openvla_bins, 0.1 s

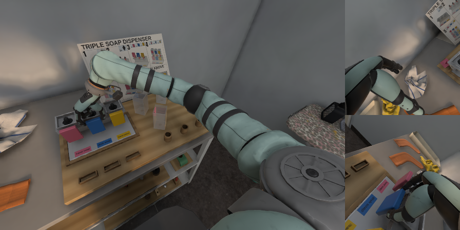R -279 19 483, -6 68 73, -86 34 -39, 31, tips 13 9 104, 13 69 106, 5 38 53. L -458 -52 180, -7 67 74, 51 66 -55, 81, tips 13 10 103, 18 -89 104, 3 -90 105. Base. Head -31 41. Camera 1369, 7 -67 -74

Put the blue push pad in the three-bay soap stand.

128 126 125 128 128 128 116 128 125 128 128 131 128 128 128 128 128 128 128 128 128 128 255 128 128 128 128 128 128 128 128 128 128 128 128 128 128
